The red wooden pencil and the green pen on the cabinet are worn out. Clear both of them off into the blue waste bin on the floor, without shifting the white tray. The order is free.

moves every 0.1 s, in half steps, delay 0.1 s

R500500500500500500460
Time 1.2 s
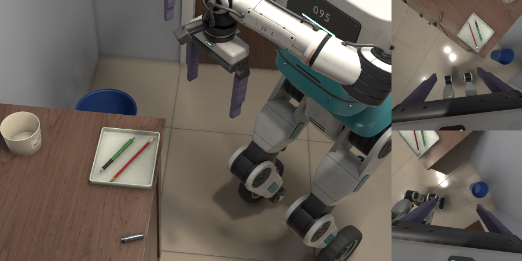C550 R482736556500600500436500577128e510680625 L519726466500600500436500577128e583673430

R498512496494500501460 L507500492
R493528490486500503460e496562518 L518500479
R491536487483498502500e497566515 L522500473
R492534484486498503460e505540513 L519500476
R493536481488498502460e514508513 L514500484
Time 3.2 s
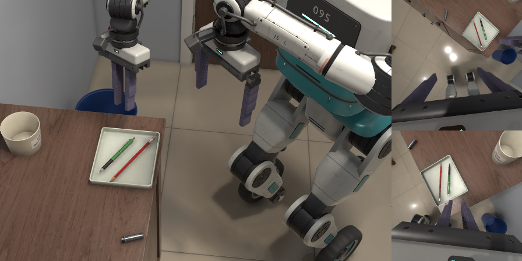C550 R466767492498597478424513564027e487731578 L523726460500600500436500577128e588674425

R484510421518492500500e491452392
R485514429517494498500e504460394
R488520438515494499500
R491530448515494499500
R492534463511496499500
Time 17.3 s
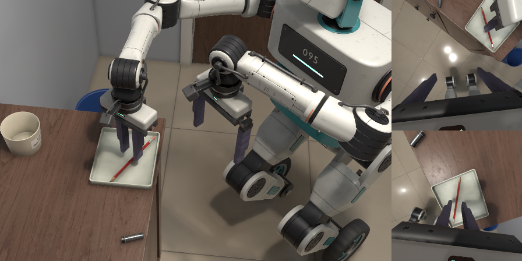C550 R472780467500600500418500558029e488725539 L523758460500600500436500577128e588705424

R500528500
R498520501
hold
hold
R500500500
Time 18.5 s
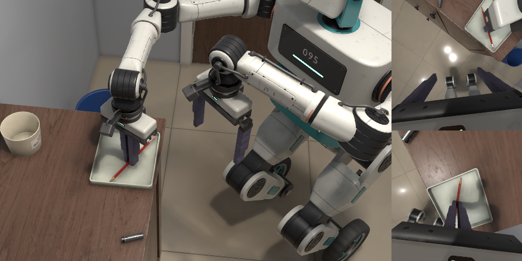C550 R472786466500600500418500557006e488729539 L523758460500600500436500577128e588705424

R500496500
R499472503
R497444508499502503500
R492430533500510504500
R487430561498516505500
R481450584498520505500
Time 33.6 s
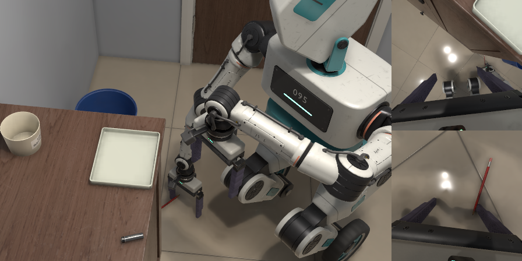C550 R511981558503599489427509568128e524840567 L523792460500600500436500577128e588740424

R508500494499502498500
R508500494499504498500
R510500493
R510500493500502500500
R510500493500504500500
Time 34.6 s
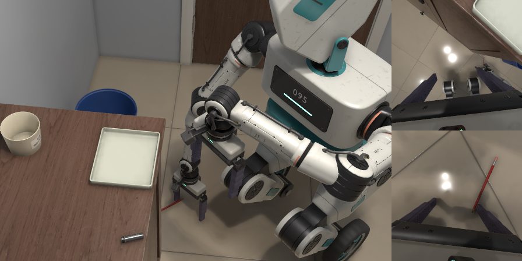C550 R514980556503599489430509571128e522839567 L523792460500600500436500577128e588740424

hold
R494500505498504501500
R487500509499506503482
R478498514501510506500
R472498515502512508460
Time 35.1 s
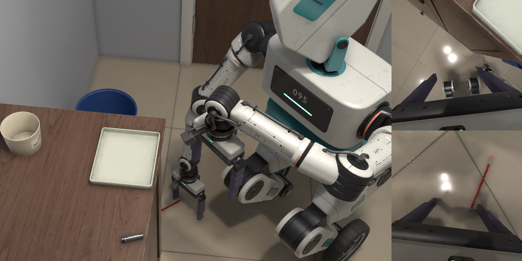C550 R512980557501599489432509573128e522839568 L523792460500600500436500577128e588740424

R469500518502514508460
R468502521500514509460
R470504520500512509460
R474506516501512506460
R481506512500510504460
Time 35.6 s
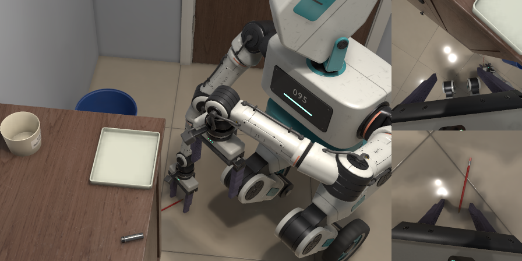C550 R504981562492599490442503581067e523840572 L523792460500600500436500577128e588740424

R482506509500506504472
Re540518490
R497502495501502502500e533512494
hold
R500500500500500500500
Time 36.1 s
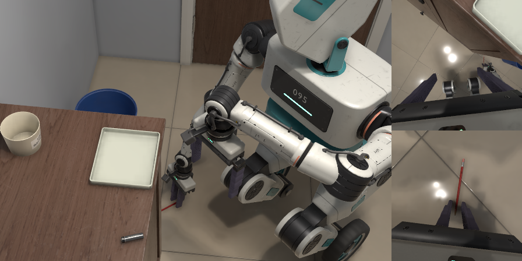C550 R501982563489599491446501584028e532844569 L523792460500600500436500577128e588740424

hold
hold
R505502504499500503500e493498504
R506502503e484494508
R504502498499500503500e486496507
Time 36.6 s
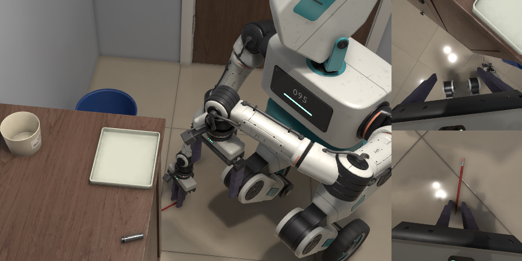C550 R502982564488599491446501584028e532844570 L523792460500600500436500577128e588740424

R500500496e492498502
hold
hold
hold
R500500500500500500472
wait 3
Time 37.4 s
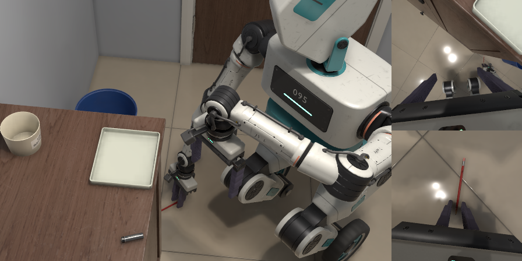C550 R502982564487599490445501584028e530843570 L523792460500600500436500577128e588740424

hold
hold
R499500503
R500498504
R502494504
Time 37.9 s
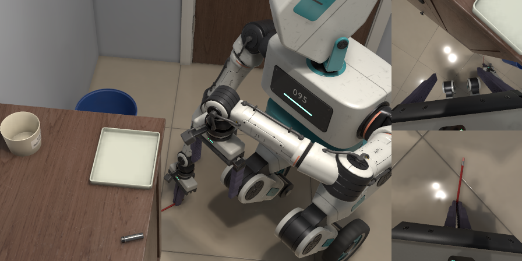C550 R502982564487599490445501584005e530843571 L523792460500600500436500577128e588740424

R505490506
R502484499
R503480496499500498500e475480551
R500476496e483482554
R496478497
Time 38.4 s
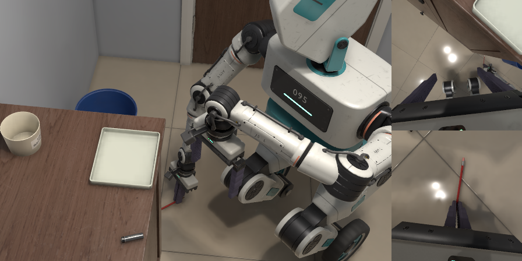C550 R503979564487599491446501584005e523838581 L523792460500600500436500577128e588740424

R495482498
R497492499
hold
hold
R499478503
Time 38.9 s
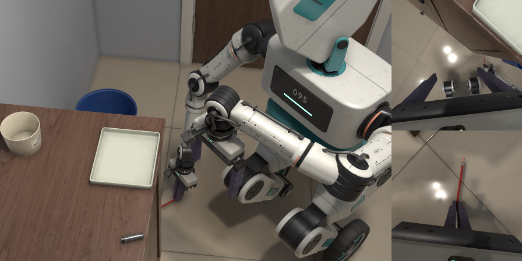C550 R502975564488599490446501584005e520836587 L523792460500600500436500577128e588740424

R497454506500502500500
R493438508498510501500
R492428506498514501500
R489416510501518502500
R490410512500520500500
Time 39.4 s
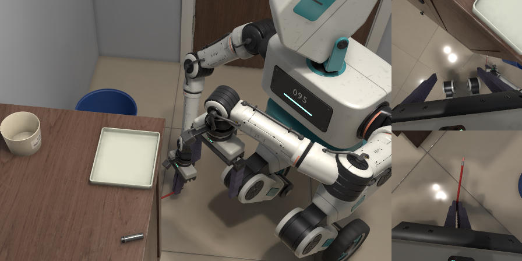C550 R500962565486599491451501587005e516827602 L523792460500600500436500577128e588740424

R490410512498522501500
R490410512498522501500
R489408513500522500500
R488410515500522500500
R484412522500522500500
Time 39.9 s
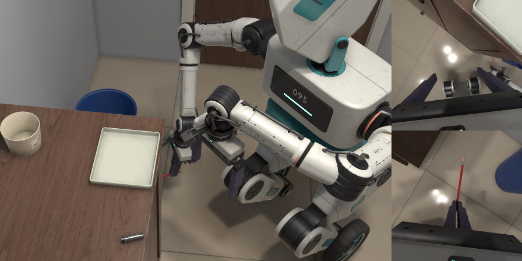C550 R497936568483598494469501595005e511809617 L523792460500600500436500577128e588740424

R478414527500522500500
R469420532500522500500
R463426537500522500500
R456434545500522500500
R448442552500522500500
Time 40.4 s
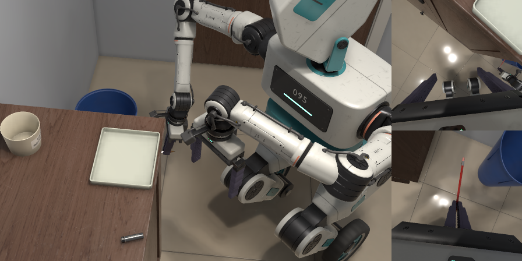C550 R489913576481598497489501599005e507788625 L523792460500600500436500577128e588740424

R442456557501522502500
R437468562501522502500
R433480566501522502500
R431490567501520502500
R431500567499520503500
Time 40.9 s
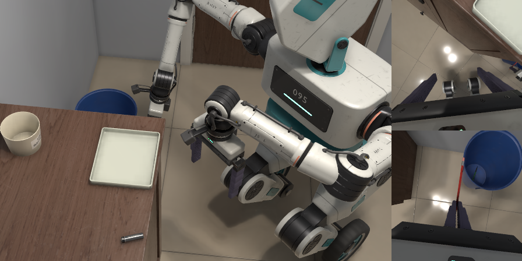C550 R473901592480598502510500599005e507773627 L524792460500600500436500577128e588740424

R433506566499522503500
R435514565501522502500
R434518564501522502500
R438518559501520502500
R446516553501516502500
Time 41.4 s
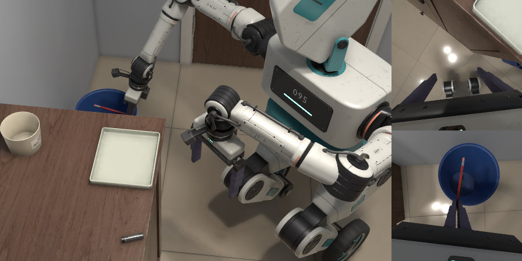C550 R454904610480598505530501595005e507777627 L523792460500600500436500577128e588740424

R459512542501510502500
R470508529501506502500
R483504515
hold
hold
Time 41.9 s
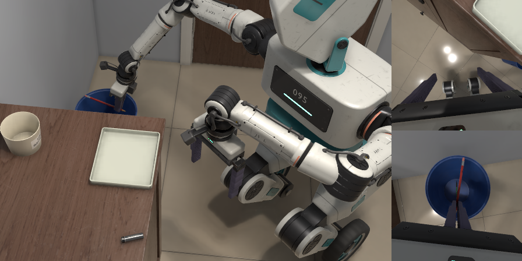C550 R443907619480598507539501592005e506785625 L523792460500600500436500577128e588740424

hold
R501500502500500500523
hold
R500500500
hold
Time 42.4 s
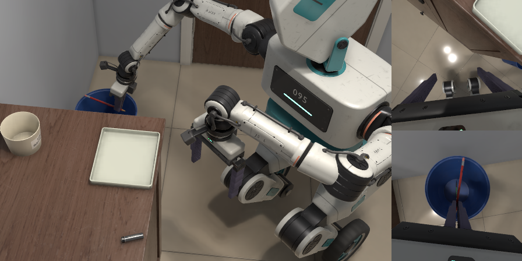C550 R443907619479598507539501592005e506785625 L523792460500600500436500577128e588740424

hold
hold
R500496500500500500540
R500478500500500500540
R500454500500500500540
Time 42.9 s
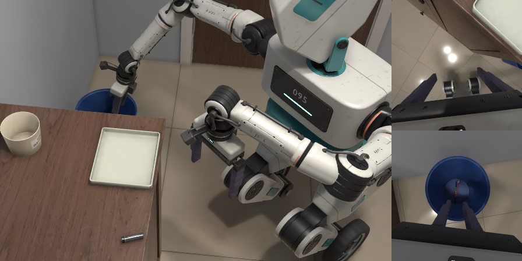C550 R443906619479598507539501592049e506784625 L523792460500600500436500577128e588740424

R500430500500500500540
R500416500499500498540
R500412500499500498540
R499416498500500500540
R500434500500500500534
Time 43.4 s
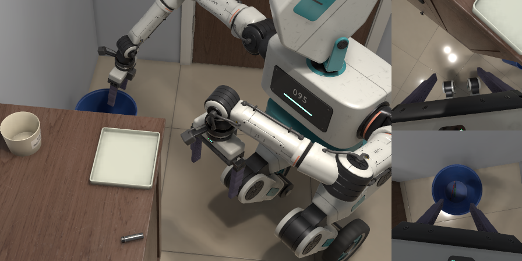C550 R443887619480598507539501592093e508767628 L523792460500600500436500577128e588740424

R500456500
R500480500
hold
R500500500
hold
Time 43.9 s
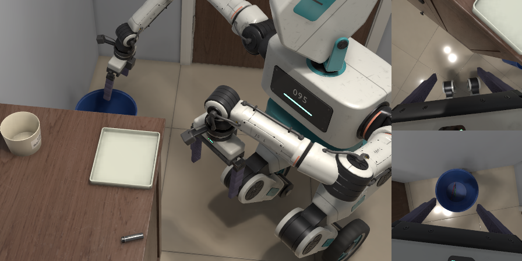C550 R443877619479598507539501592127e510759628 L523792460500600500436500577128e588740424

hold
hold
hold
hold
hold
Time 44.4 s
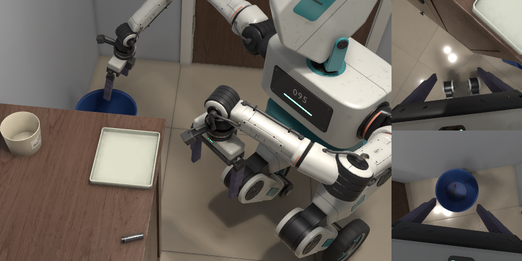C550 R443877619479598507539501592127e510759628 L523792460500600500436500577128e588740424

hold
hold
hold
hold
hold
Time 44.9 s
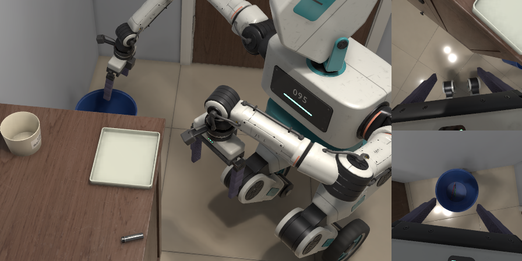C550 R443877619479598507539501592127e510759628 L523792460500600500436500577128e588740424

done
